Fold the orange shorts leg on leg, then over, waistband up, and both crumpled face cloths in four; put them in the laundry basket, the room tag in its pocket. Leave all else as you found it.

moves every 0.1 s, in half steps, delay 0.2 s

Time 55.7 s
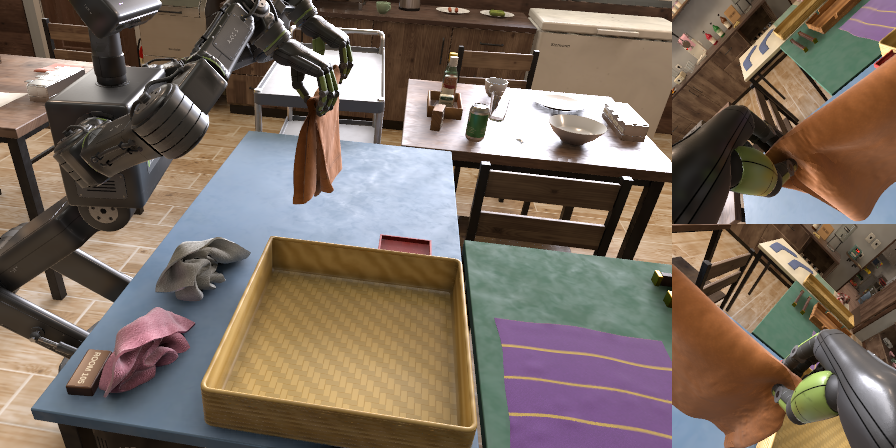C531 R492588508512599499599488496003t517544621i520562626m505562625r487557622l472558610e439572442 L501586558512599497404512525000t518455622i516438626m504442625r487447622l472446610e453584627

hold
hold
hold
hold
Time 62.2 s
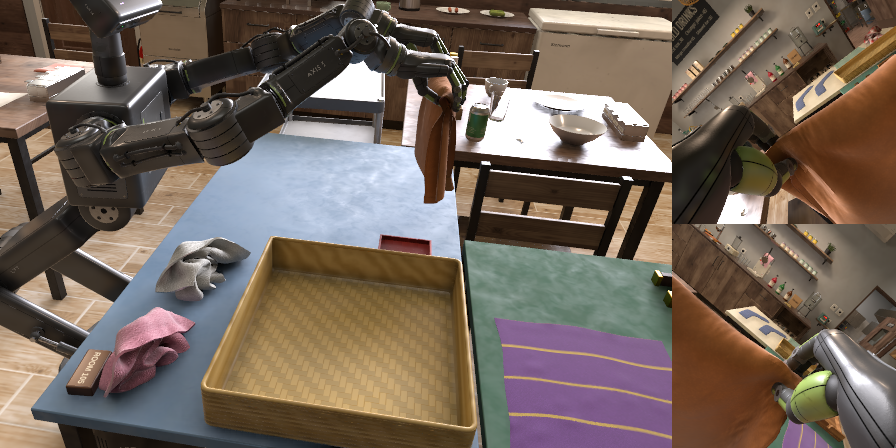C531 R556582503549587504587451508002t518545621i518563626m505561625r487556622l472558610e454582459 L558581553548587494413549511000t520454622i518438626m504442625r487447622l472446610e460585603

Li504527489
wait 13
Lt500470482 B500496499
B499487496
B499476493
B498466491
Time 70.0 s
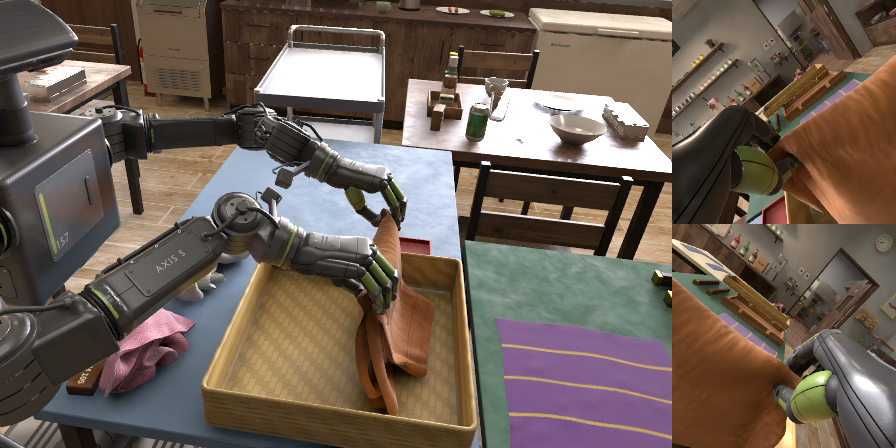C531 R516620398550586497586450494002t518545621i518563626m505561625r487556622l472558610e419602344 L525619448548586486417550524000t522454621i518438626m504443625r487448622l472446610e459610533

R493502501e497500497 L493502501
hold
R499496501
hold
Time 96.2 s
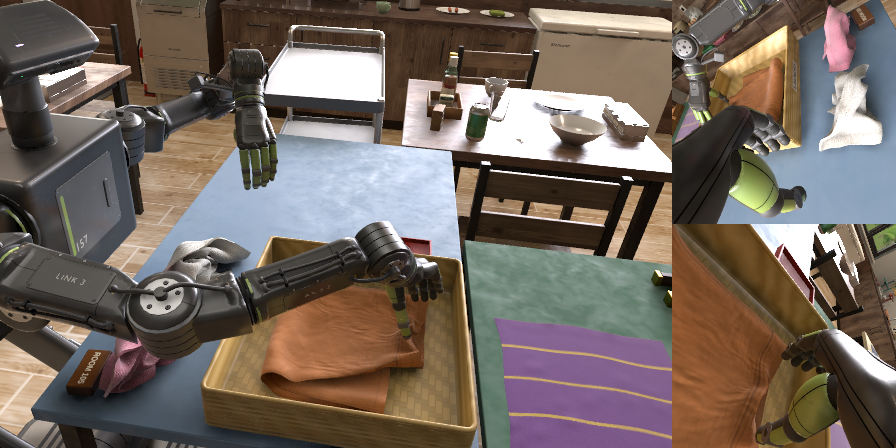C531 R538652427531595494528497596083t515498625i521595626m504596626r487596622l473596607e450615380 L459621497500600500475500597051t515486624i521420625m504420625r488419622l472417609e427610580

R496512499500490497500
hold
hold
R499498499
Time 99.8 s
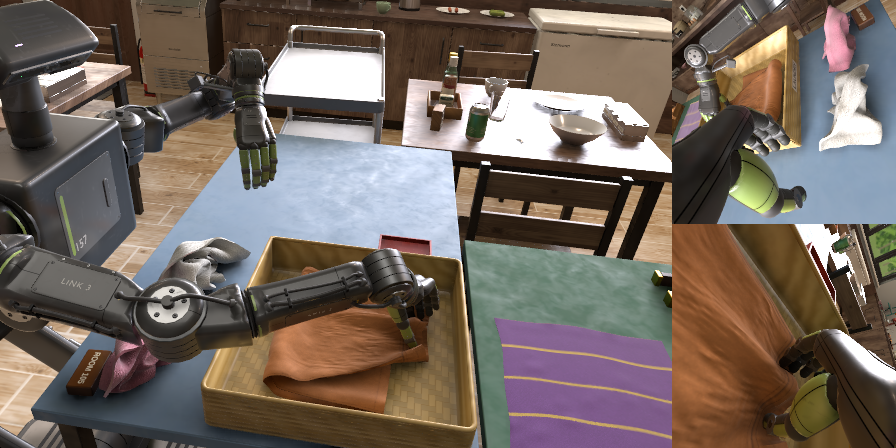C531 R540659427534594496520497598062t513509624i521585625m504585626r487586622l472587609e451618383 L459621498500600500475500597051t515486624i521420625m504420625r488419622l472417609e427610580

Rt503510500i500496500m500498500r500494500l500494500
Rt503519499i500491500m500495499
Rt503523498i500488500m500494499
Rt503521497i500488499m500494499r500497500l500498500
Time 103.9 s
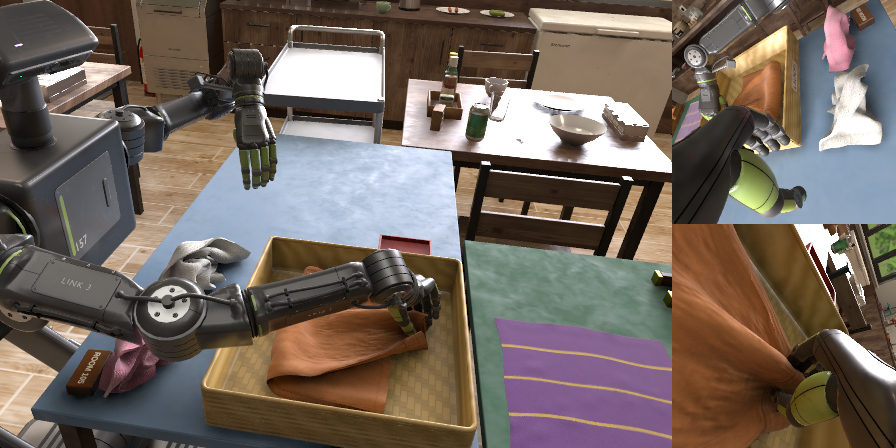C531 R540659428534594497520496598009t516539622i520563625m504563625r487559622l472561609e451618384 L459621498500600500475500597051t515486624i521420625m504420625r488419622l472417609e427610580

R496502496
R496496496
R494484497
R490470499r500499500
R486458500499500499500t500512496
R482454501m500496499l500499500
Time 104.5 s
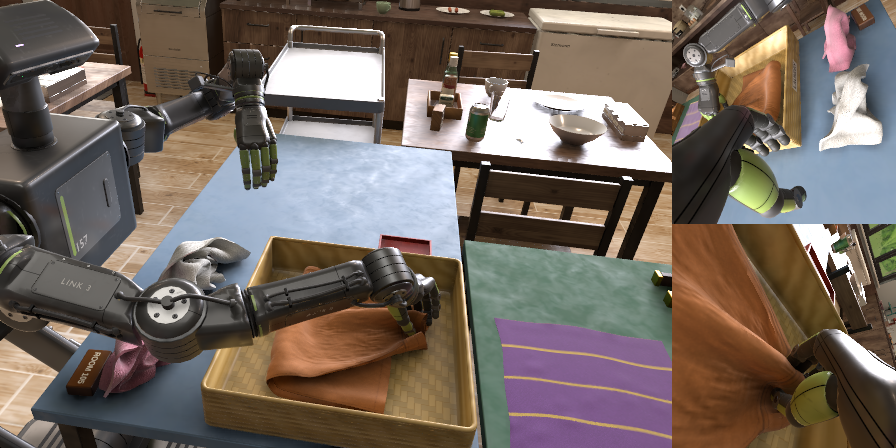C531 R539657427533594496520497598008t517539622i520562625m504562625r487559622l472561609e450617382 L459621497500600500475500597051t515486624i521420625m504420625r488419622l472417609e427610580

R480456503499500499500
R477456503499500499500i500489497r500499499
R473458504497500497500t500513495m500495498
R470460504496500496500r500499500
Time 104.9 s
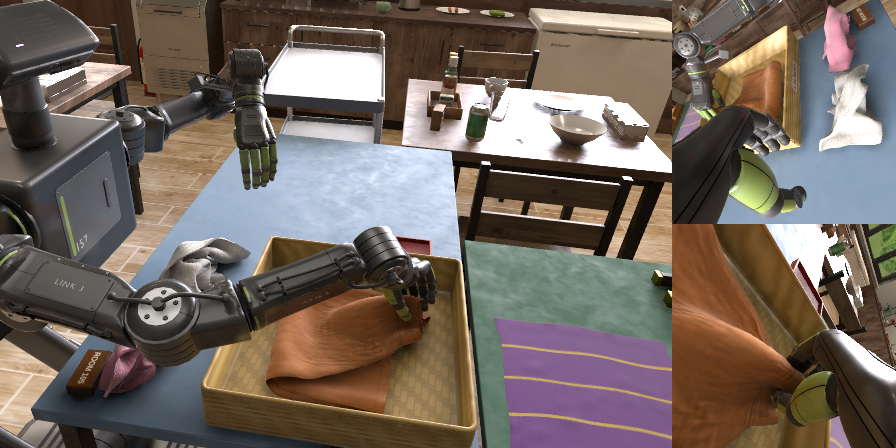C531 R536648428534594495520498598008t517539622i520562625m504562625r487558622l472560609e449614377 L459621497500600500475500597051t515486624i521420625m504420625r488419622l472417609e427610580

R466462505497500494500r500499500l500499500
R465464507497500494500
R462466507497500494500e488484470
R462466507499500496500r500499500e487480473 Le501502501
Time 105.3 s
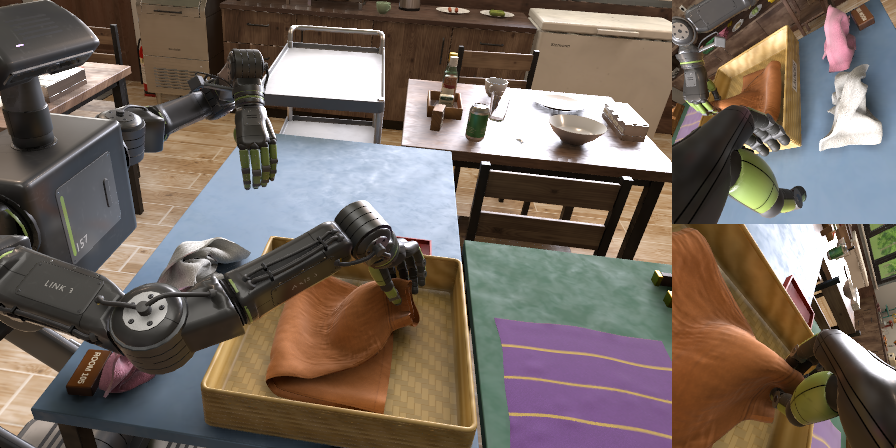C531 R530640429538592493520499598008t517539622i520562625m504561625r487558622l472559609e447612370 L459621498500600500475500597051t515486624i521420625m504420625r488419622l472417609e427610580

R462468507499500496500
R460470505497500494500i500489497
R460468505497498494500
R460470505499498496500
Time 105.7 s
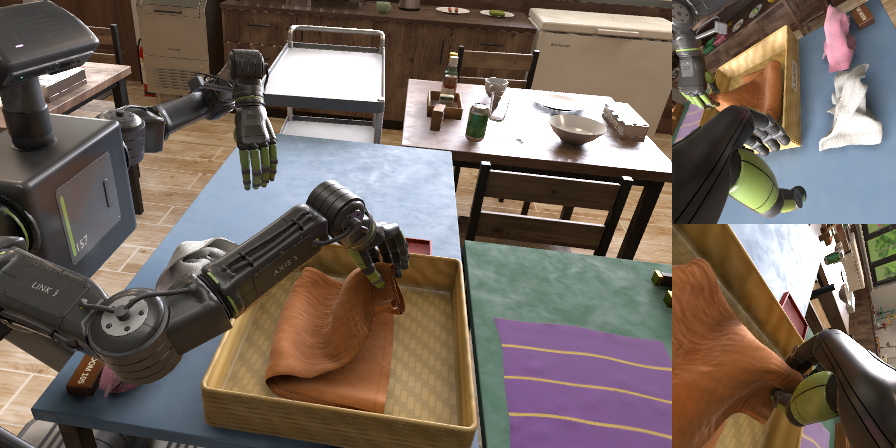C531 R522634431541591491520500598008t517539622i520562625m504561625r487557622l472559609e444609364 L459621498500600500475500597051t515486624i521420625m504420625r488419622l472417609e427610580

R460472508500500494500t500514495
R460472508500500494500m501495499r500499500
R462476507500500494500l501499500
R466480505499500496500i500488496
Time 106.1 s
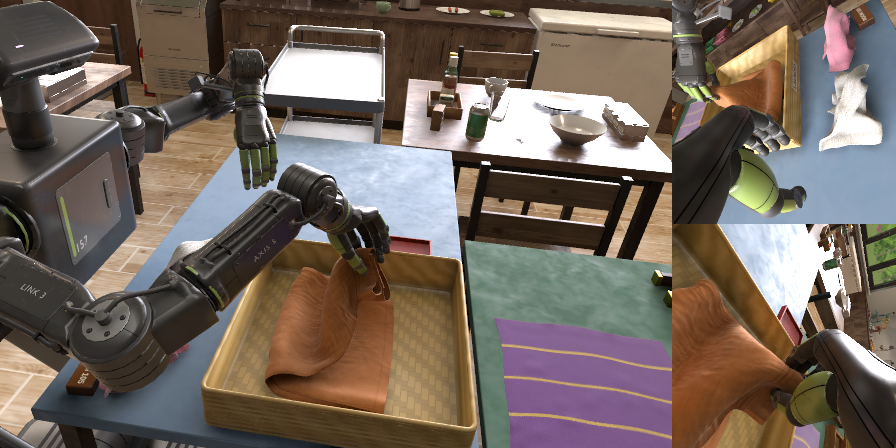C531 R514628432545589490520501598008t517539623i521562626m504561625r487557622l472559609e442607360 L459621497500600500475500597051t515486624i521420625m504420625r488419622l472417609e427610580

R475484503t500515494m500495498r500499500
R484488501499500499500
R492494500
hold
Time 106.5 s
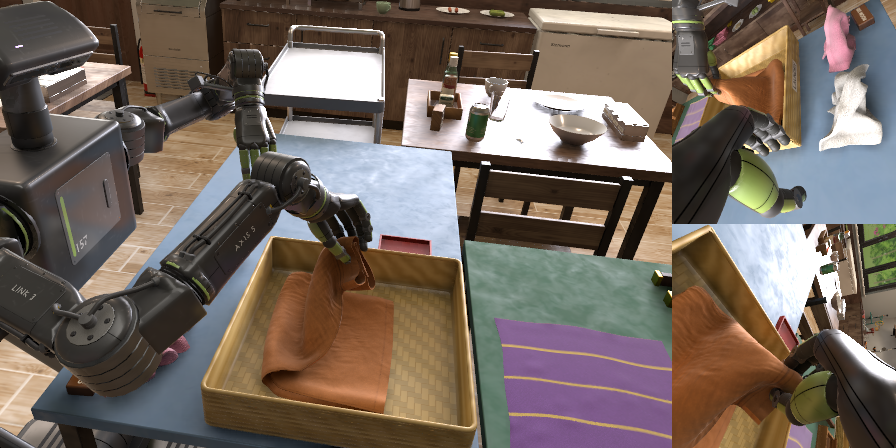C531 R508624433548587489520501598007t517539623i521562626m504561625r487556622l473558609e441605358 L459621498500600500475500597051t515486624i521420625m504420625r488419622l472417609e427610580

hold
hold
R499498499501500499500m500495498
hold
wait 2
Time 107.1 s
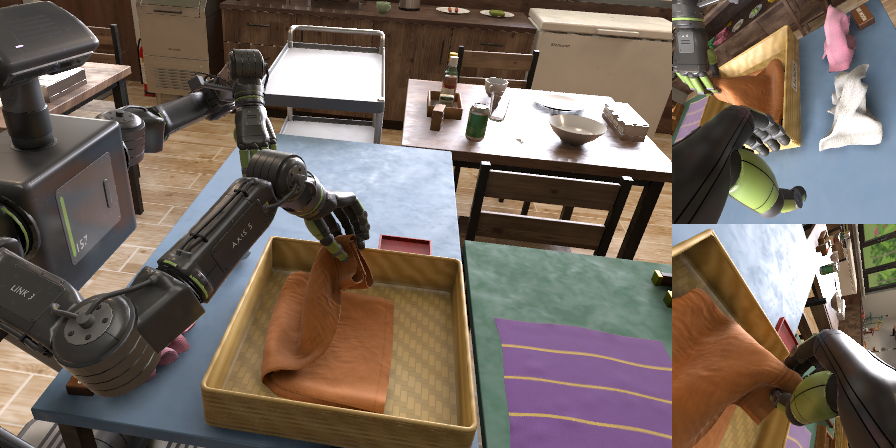C531 R508624434549587489520501598007t517539623i521562626m504561625r487556622l473558609e440605358 L459621498500600500475500597051t515486624i521420625m504420625r488419622l472417609e427610580

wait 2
R493494499
R489488500500500497500
R482480501499500496500
R473474504500500494500
R465470504500500492500
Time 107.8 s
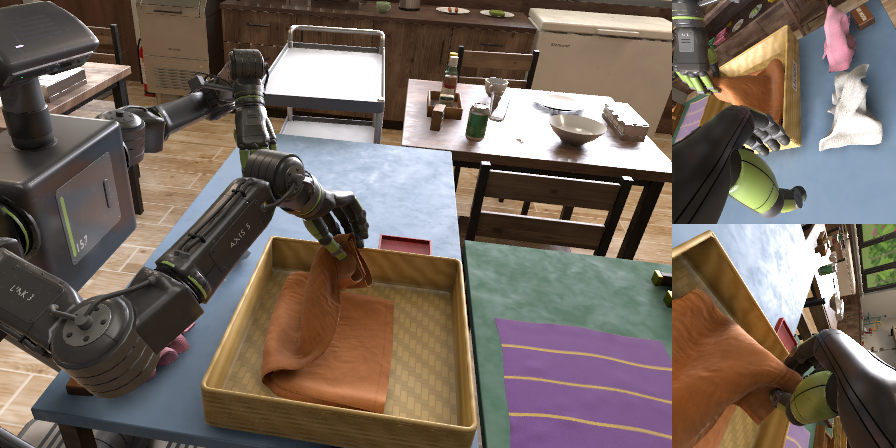C531 R507623434550586489520501598007t517539623i521562626m504561625r487556622l473558609e440604357 L459621497500600500475500597051t515486624i521420625m504420625r488419622l472417609e427610580

R462468504500500492500
R460468505499500493500e487478484
R458472505499500493500
R456474507499500490500
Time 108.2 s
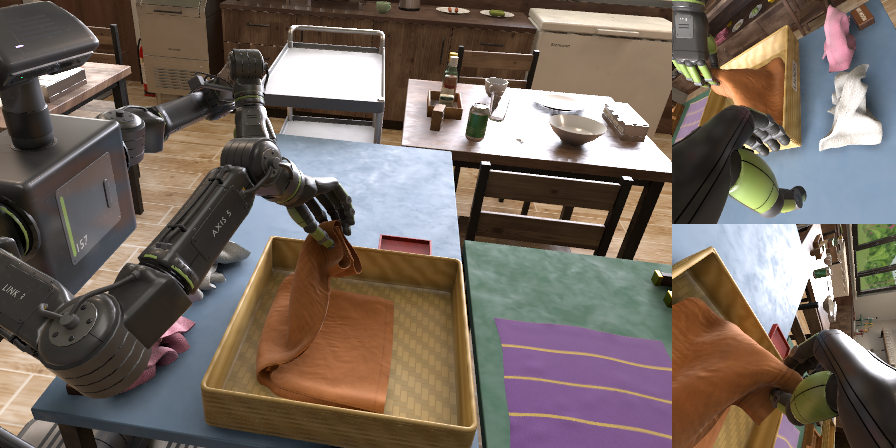C531 R500617435554583489520500598007t517539623i521562626m504561625r487556622l473558609e438601355 L459621497500600500475500597051t515486624i521420625m504420625r488419622l472417609e427610580

R456478507499500490500
R458478505499500490500
R462480504499500493500
R473486504499500496500
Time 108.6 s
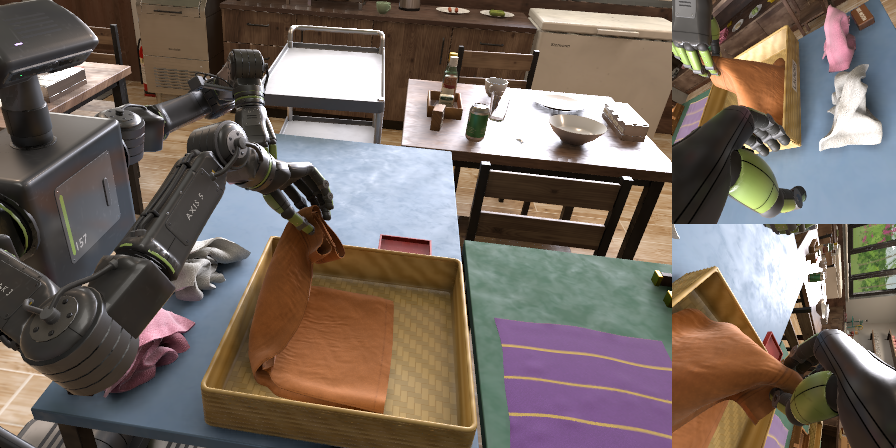C531 R491612436560579488520499598007t517539623i521562626m504561625r487556622l473558609e436598352 L459621498500600500475500597051t515486624i521420625m504420625r488419622l472417609e426609580

R484492501499500496500
R492496500
hold
hold
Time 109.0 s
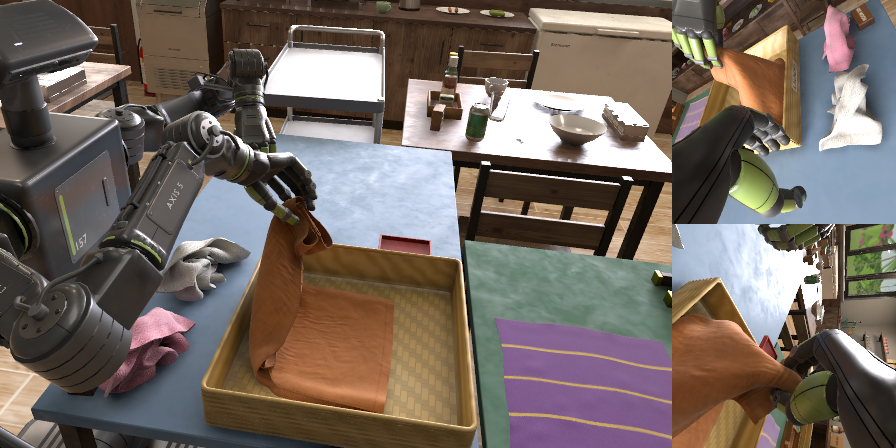C531 R487609437563576487520500598007t517539623i521562626m504561625r487556622l473558609e435597352 L459621498500600500475500597051t515486624i521420625m504420625r488419622l472417609e426609580

hold
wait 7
R500502497501500501500
R504506496
R513514496501500504500
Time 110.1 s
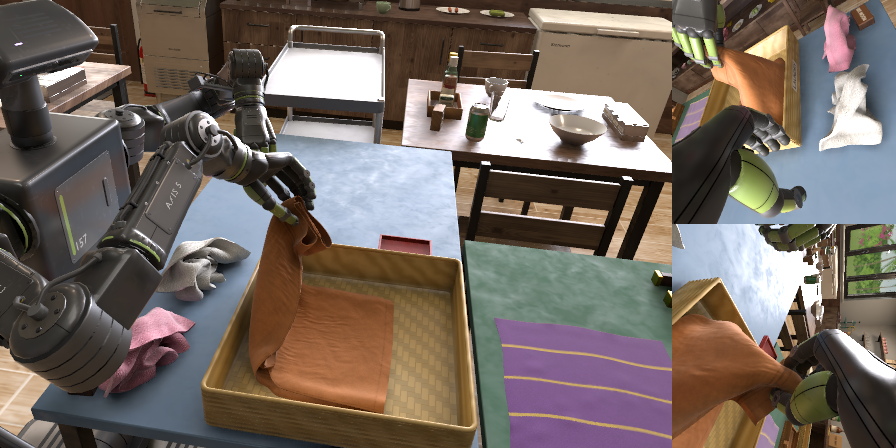C531 R487609437563576487520500598007t517539623i521562626m504561625r487556622l473558609e435597352 L459621498500600500475500597051t515486624i521420625m504420625r488419622l472417609e426609580

R518522496501500507500
R526528495503500509500
R527530493503500509500
R530534493501500510500
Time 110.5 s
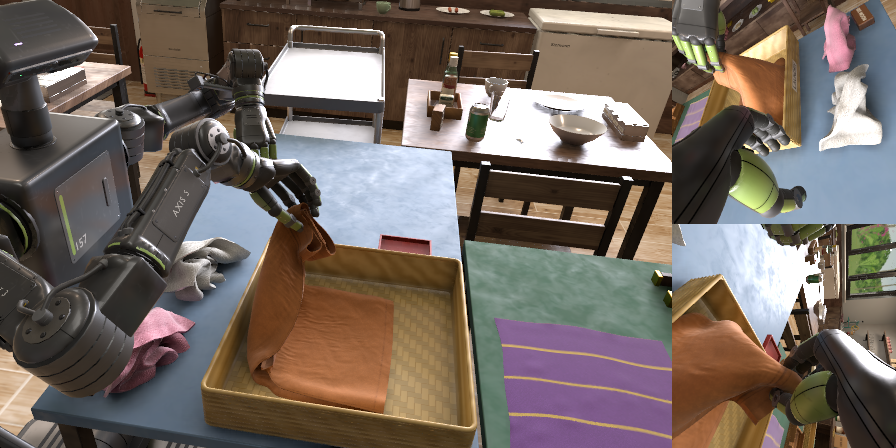C531 R490614437560579488520500598007t517539623i521562626m504561625r487556622l473558609e436600352 L459621498500600500475500597051t515486624i521420625m504420625r488419622l472417609e426609580

R531534492501500510500
R531532492503500509500
R531530492501500507500
R533530493501500507500
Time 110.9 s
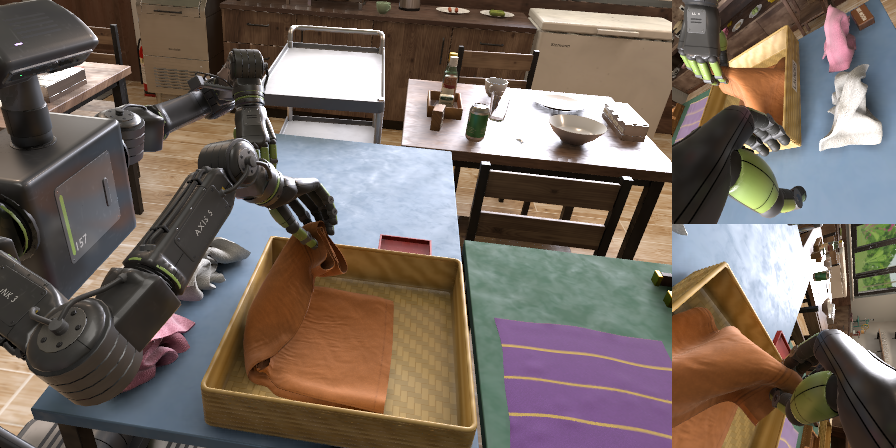C531 R497621436554583489520500598007t517539623i521562626m504561625r487556622l473558609e437605353 L459621498500600500475500597051t515486624i521420625m504420625r488419622l472417609e426609580

R533528493501500507500
R534528492503500509500
R534528492503500509500
R534528492501500507500
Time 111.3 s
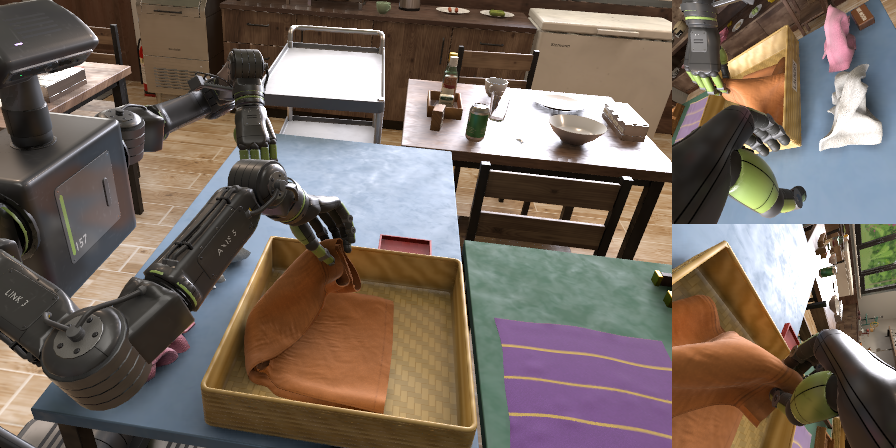C531 R504628434549586490520500598007t517539623i521562626m504561625r487556622l473558609e439608356 L459621498500600500475500597051t515486624i521420625m504420625r488419622l472417609e426609580

R533528490501500507500
R534528492503500506500
R533530493503500506500e511508517
R531530492503500509500
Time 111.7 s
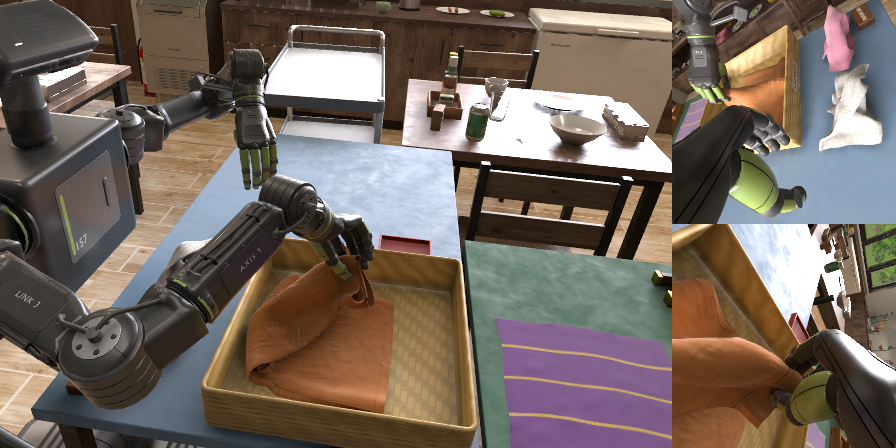C531 R512635433544590491520500598007t517539623i521562626m504561625r487556622l473558609e442612359 L459621498500600500475500597051t515486624i521420625m504420625r488419622l472417609e426609580

R531530492503500509500
R531532492504500507500
R531532492504500507500
R531532492504500507500
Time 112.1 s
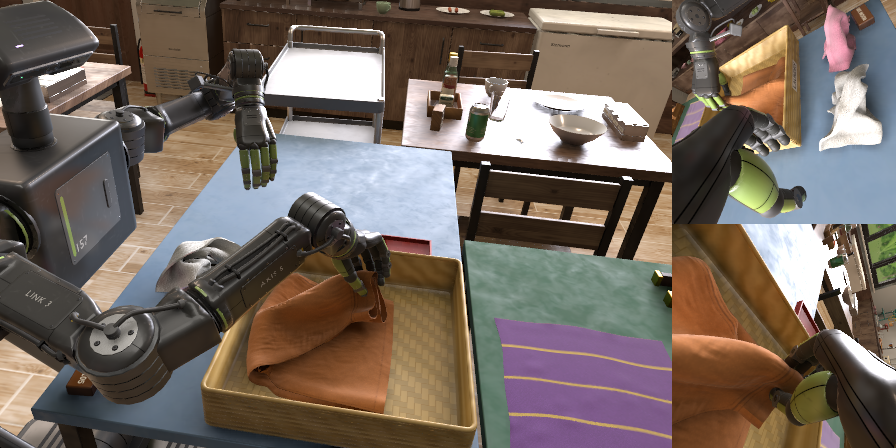C531 R519643432538592493520499598007t517539623i521562626m504561625r487556622l473558609e444614364 L459621498500600500475500597051t515486624i521420625m504420625r488419622l472417609e427610580

R530532493504500507500
R527530493503500506500
R521526493503500506500
R513518496501500504500
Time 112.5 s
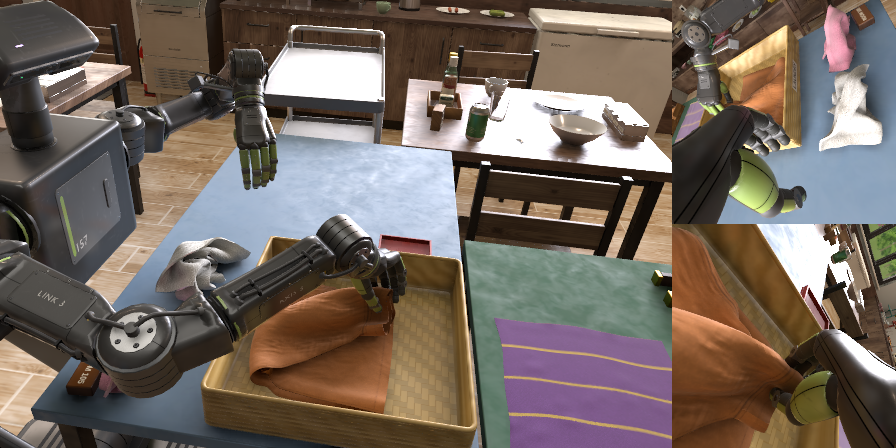C531 R525650431532595496520497598007t517539623i521562626m504561625r487556622l473558609e446617370 L459621498500600500475500597051t515486624i521420625m504420625r488419622l472417609e427610580

R507510496
R504502499500500500500
hold
R499498499
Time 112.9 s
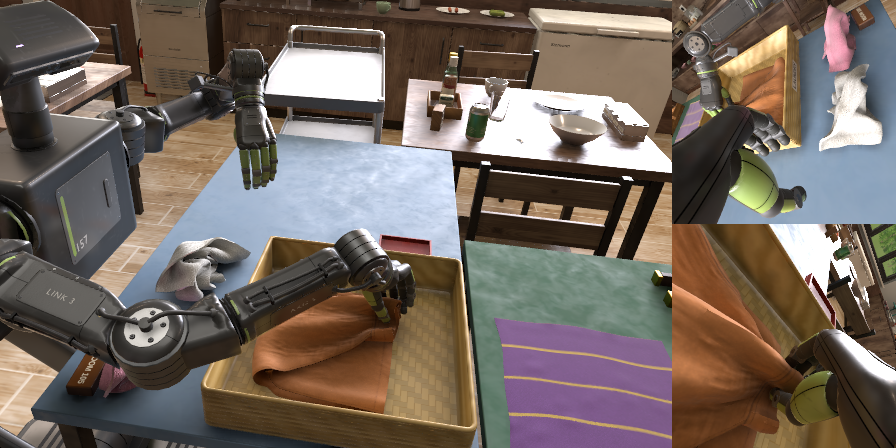C531 R528654430530595497520497598007t517539623i521562626m504561625r487556622l473558609e447619373 L459621498500600500475500597051t515486624i521420625m504420625r488419622l472417609e427610580

hold
hold
hold
hold
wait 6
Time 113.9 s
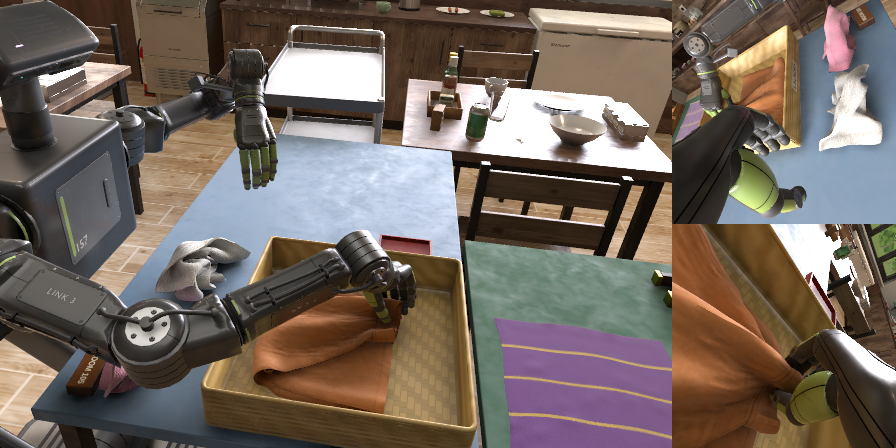C531 R528654430530595497520497598007t517539623i521562626m504561625r487556622l473558609e447619373 L459621498500600500475500597051t515486624i521420625m504420625r488419622l472417609e427610580

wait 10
Rt500511496i499490497
Rt499502499i500496498m500499499r500504500l499504500
Rt498494501i500500499m500501500r500507500l500506500
Rt498492502i500501500m500502500l500507500
Rt498493501
Rt498493501i500503500m500504500r500504500l500505500
R499500499t499494500i500503500m500503500
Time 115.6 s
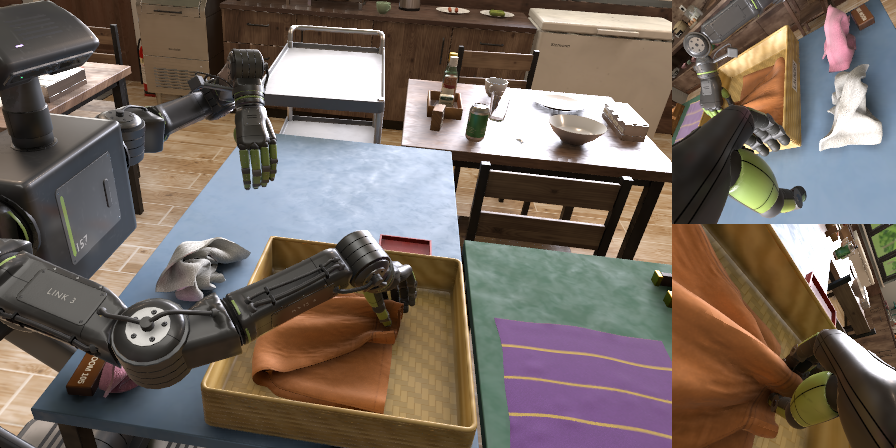C531 R529654430530595497520497598017t516531624i521563625m504563625r487563622l473565609e447619373 L459621498500600500475500597051t515486624i521420625m504420625r488419622l472417609e427610580

Rt499497500i500503500
Rt500501500i500501500
Rt501499500i500502500m500503500r500503500l500503500
hold
Rm500502500
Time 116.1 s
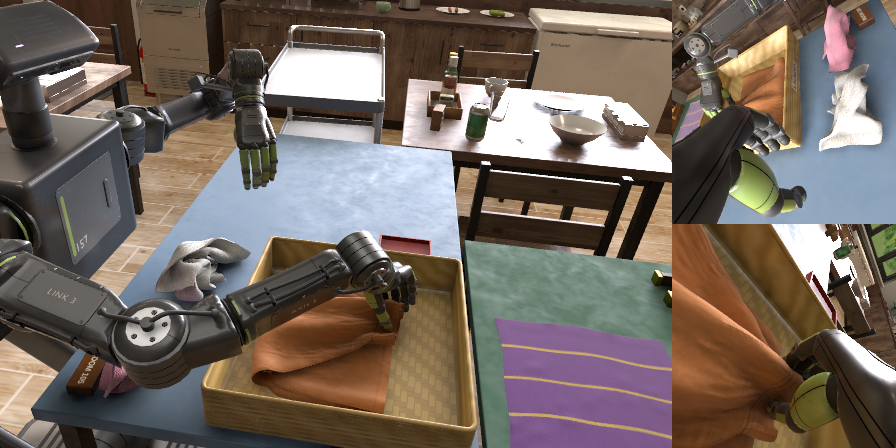C531 R529654430530595497520497598025t515527625i521566625m504566625r487566622l473569609e447619373 L459621498500600500475500597051t515486624i521420625m504420625r488419622l472417609e427610580

hold
Rt500497500i500503500m500503500r500503499l500503500
hold
Rm500502500
hold
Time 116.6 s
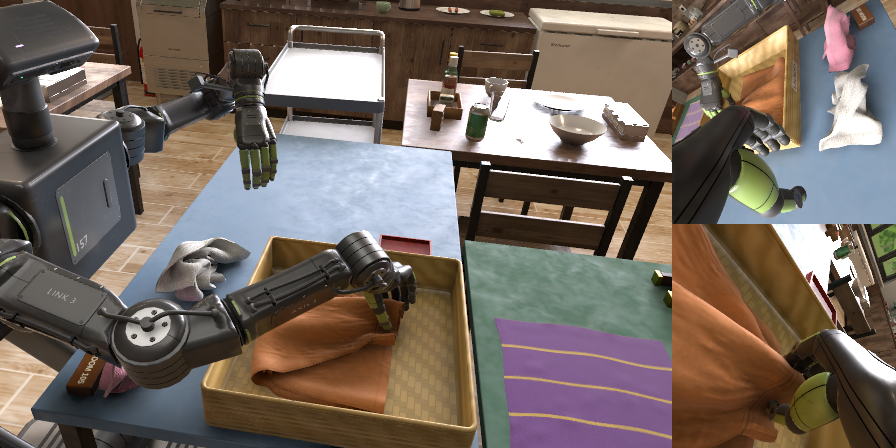C531 R529654430530595497520497598032t515524625i521570625m504571625r487571621l473573609e447619373 L459621498500600500475500597051t515486624i521420625m504420625r488419622l472417609e427610580

Rt500497500i500503500m500503500r500503500l500503500
hold
hold
hold
Rt500497500i500503500m500502500r501503500l500503500
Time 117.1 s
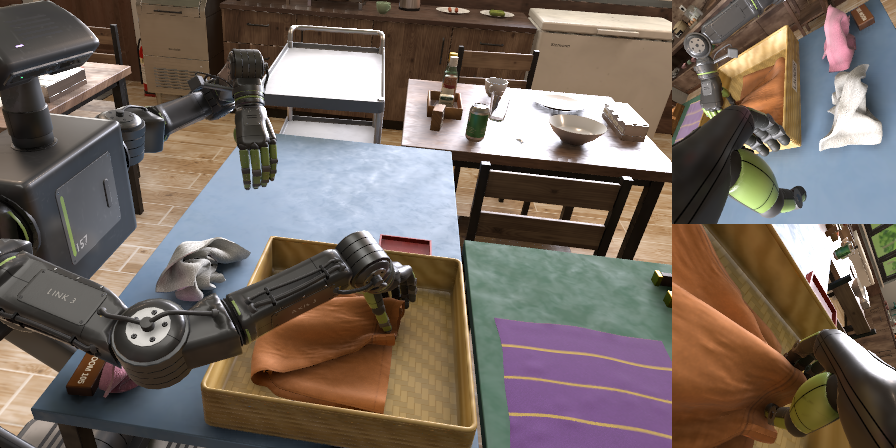C531 R529654430530595497520497598038t515520624i521573625m504574625r487574621l473576609e447619373 L459621498500600500475500597051t515486624i521420625m504420625r488419622l472417609e427610580

R497500497t500497500m500503500
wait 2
Rt500497500i500503500m500502500r500503500l500503500
Rm500502500
hold
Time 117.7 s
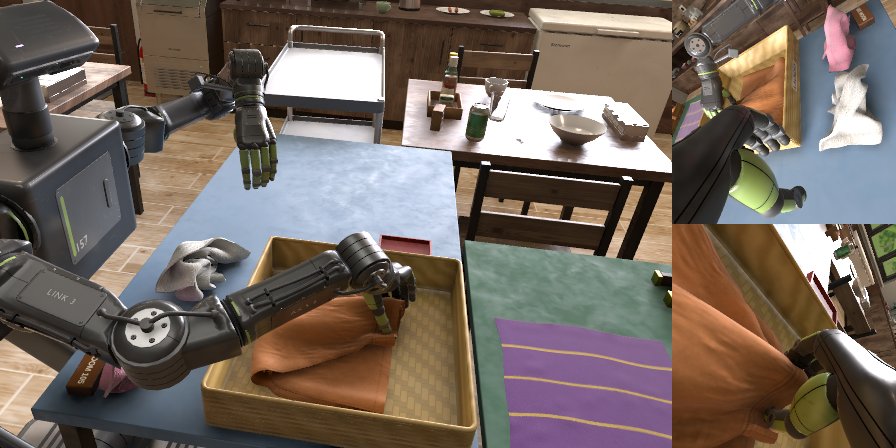C531 R529655430530595497520497598045t515517624i521577625m504577625r488577621l472579610e447619372 L459621498500600500475500597051t515486624i521420625m504420625r488419622l472417609e427610580

hold
Rt501497500i500503500m500503500r500503500l500502500
Rt501496500l500503500
R499500499
hold
Rt500497500i500503500m500503500r500503500l500503500
